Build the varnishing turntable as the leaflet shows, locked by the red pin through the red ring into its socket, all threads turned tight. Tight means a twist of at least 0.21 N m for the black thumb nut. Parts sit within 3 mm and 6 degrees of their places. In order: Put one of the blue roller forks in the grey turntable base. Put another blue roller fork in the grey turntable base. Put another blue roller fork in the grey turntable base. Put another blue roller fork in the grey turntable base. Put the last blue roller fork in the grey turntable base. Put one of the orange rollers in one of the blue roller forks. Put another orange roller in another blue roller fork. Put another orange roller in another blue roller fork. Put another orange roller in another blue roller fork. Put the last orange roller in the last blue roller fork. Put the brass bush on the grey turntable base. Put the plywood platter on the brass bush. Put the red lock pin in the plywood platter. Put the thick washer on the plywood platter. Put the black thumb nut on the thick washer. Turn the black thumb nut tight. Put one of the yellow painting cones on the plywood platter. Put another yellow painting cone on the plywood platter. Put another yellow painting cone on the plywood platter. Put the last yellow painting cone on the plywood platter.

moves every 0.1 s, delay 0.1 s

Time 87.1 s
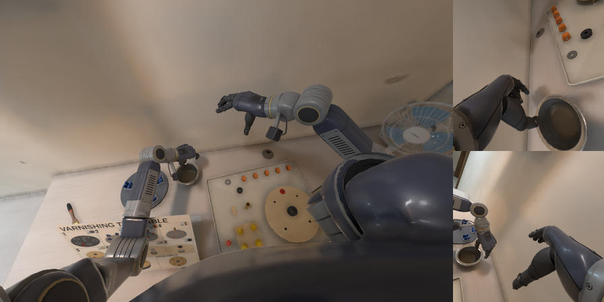C557 R507593340465591522424458549096t515488623i521606624m504606625r487607622l472604602e608594288 L463668343490598515423502437037t515489624i515417626m506456574r490460566l479461560e434630247 E483557

L562504504498485499500
L562505503499484499500
L562505502499483498500
L562507500498482497500
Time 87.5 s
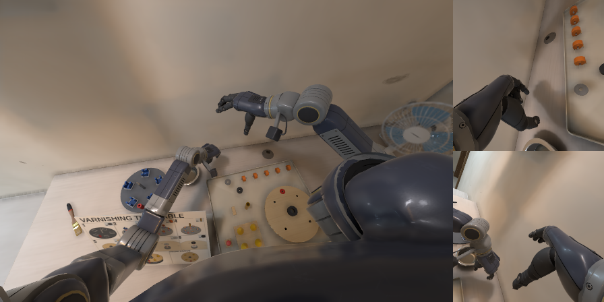C557 R507593340465591523424458549096t515488623i521606624m504606625r487607622l472604602e608594288 L490669345490599509439501421037t515489624i515417626m506456574r490460566l479461560e440628256 E483557

L562508500498480497500
L561509498499478497500
L560512494499476497500
L557514491499475497500
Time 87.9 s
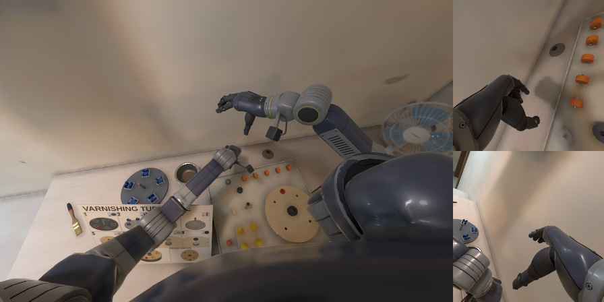C557 R507593340465591523424458549096t515488623i521606624m504606625r487607622l472604602e608594288 L516672345492600504466501406037t515489624i515417626m506456574r490460566l479461560e455623267 E483557

L550516488499473496500
L541514486500473496500
L528511484500476496500
L517509484500480497500
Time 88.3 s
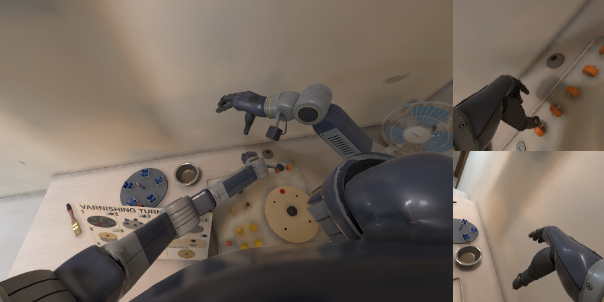C557 R506593339465591522424458549096t515488623i521606624m504606625r487607622l472604602e607594287 L536679339497600500504500400037t515489624i515417626m506456574r490460566l479461560e474615269 E483557

L509507487501485497500
L504504491501490498500
L501502495
hold
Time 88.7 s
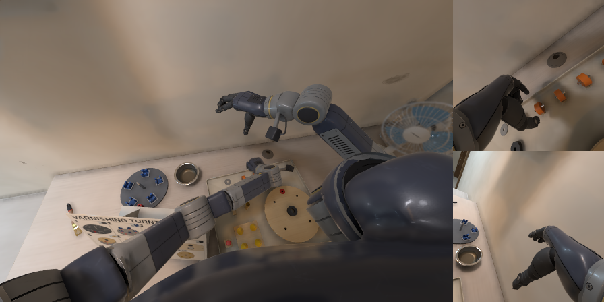C557 R506593339465591523424458549096t515488623i521606624m504606625r487607622l472604602e607594288 L540682335500600500524500403037t515489624i515417626m506456574r490460566l479461560e480613269 E483557

hold
hold
hold
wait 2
Le499494508
